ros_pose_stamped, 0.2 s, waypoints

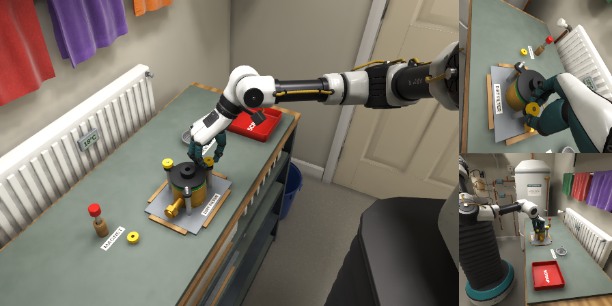R 419 -420 130, 0 -1 -100, 87 49 0, 19, tips 16 30 124, 24 63 125, 7 65 125, -9 40 59, -21 40 54. Base. Camera 336 233 756, 3 -74 -67, -100 -6 2
pose: {position: {x: 0.4189, y: -0.4205, z: 0.1297}, orientation: {x: 0.506, y: 0.862, z: -0.002, w: 0.002}}
gripper: {position: 0.0188}
thumb: {thumb_x: 0.0163, thumb_y: 0.0302, thumb_z: 0.1242}
index: {index_x: 0.0242, index_y: 0.0633, index_z: 0.1250}
middle: {middle_x: 0.0066, middle_y: 0.0647, middle_z: 0.1249}
ring: {ring_x: -0.0095, ring_y: 0.0399, ring_z: 0.0590}
little: {little_x: -0.0211, little_y: 0.0400, little_z: 0.0537}
base: {forward: 0.0000, left: 0.0000, turn_left: 0.000}

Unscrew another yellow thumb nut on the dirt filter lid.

pose: {position: {x: 0.4204, y: -0.4210, z: 0.1347}, orientation: {x: 0.503, y: 0.864, z: 0.000, w: 0.003}}
gripper: {position: 0.0040}
thumb: {thumb_x: 0.0163, thumb_y: 0.0495, thumb_z: 0.1180}
index: {index_x: 0.0225, index_y: 0.0536, index_z: 0.1219}
middle: {middle_x: 0.0062, middle_y: 0.0558, middle_z: 0.1216}
ring: {ring_x: -0.0095, ring_y: 0.0409, ring_z: 0.0574}
little: {little_x: -0.0210, little_y: 0.0410, little_z: 0.0520}
base: {forward: 0.0001, left: -0.0002, turn_left: 0.000}
